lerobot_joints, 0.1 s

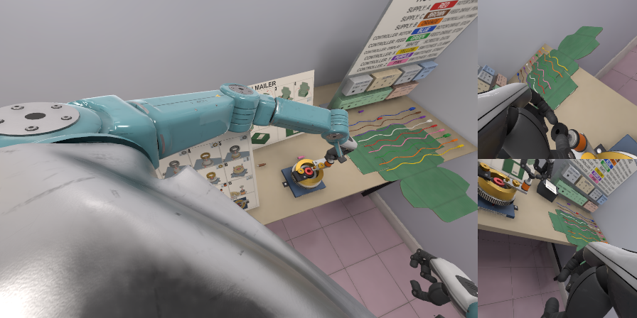R joints 8 84 -44 131 23 -41 60, 340 -329 162, 0 0 -100, 98 20 0, 16, tips 16 25 107, 17 69 107, 6 43 74. L joints 70 5 -89 57 53 -43 29, 575 -36 151, 0 1 -100, -83 56 0, 10, tips 18 -30 106, 18 -65 107, 7 -44 70. Torso joints 432. Base. Head 39 58. Camera 86 43 674, 41 33 -85, 63 -78 0
{"right_j1.pos": 7.7, "right_j2.pos": 84.3, "right_j3.pos": -43.6, "right_j4.pos": 130.6, "right_j5.pos": 23.4, "right_j6.pos": -41.1, "right_j7.pos": 60.1, "right_grip.pos": 17, "right_thumb_x.pos": 16.4, "right_thumb_y.pos": 25.3, "right_thumb_z.pos": 106.5, "right_index_x.pos": 17.1, "right_index_y.pos": 69.2, "right_index_z.pos": 107.4, "right_middle_x.pos": 6.3, "right_middle_y.pos": 43.4, "right_middle_z.pos": 74.1, "left_j1.pos": 70.3, "left_j2.pos": 4.8, "left_j3.pos": -89.1, "left_j4.pos": 57.3, "left_j5.pos": 53.3, "left_j6.pos": -43.5, "left_j7.pos": 29.4, "left_grip.pos": 10, "left_thumb_x.pos": 18.5, "left_thumb_y.pos": -29.7, "left_thumb_z.pos": 106.1, "left_index_x.pos": 17.6, "left_index_y.pos": -65.4, "left_index_z.pos": 107.0, "left_middle_x.pos": 6.6, "left_middle_y.pos": -43.7, "left_middle_z.pos": 70.4, "t1.pos": 432.1, "forward.pos": 0.0, "left.pos": 0.0, "turn_left.pos": 0.0, "pan.pos": 39.0, "tilt.pos": 58.3}

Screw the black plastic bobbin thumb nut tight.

{"right_j1.pos": 7.7, "right_j2.pos": 84.4, "right_j3.pos": -43.6, "right_j4.pos": 130.6, "right_j5.pos": 23.4, "right_j6.pos": -41.1, "right_j7.pos": 60.2, "right_grip.pos": 16, "right_thumb_x.pos": 16.4, "right_thumb_y.pos": 25.3, "right_thumb_z.pos": 106.6, "right_index_x.pos": 17.7, "right_index_y.pos": 68.6, "right_index_z.pos": 107.4, "right_middle_x.pos": 6.3, "right_middle_y.pos": 43.3, "right_middle_z.pos": 73.8, "left_j1.pos": 68.7, "left_j2.pos": 0.8, "left_j3.pos": -88.1, "left_j4.pos": 58.2, "left_j5.pos": 36.1, "left_j6.pos": -57.0, "left_j7.pos": 60.4, "left_grip.pos": 14, "left_thumb_x.pos": 18.5, "left_thumb_y.pos": -27.2, "left_thumb_z.pos": 106.7, "left_index_x.pos": 17.7, "left_index_y.pos": -68.3, "left_index_z.pos": 106.9, "left_middle_x.pos": 6.6, "left_middle_y.pos": -43.8, "left_middle_z.pos": 71.6, "t1.pos": 432.1, "forward.pos": 0.0, "left.pos": 0.1, "turn_left.pos": 0.0, "pan.pos": 39.0, "tilt.pos": 58.2}
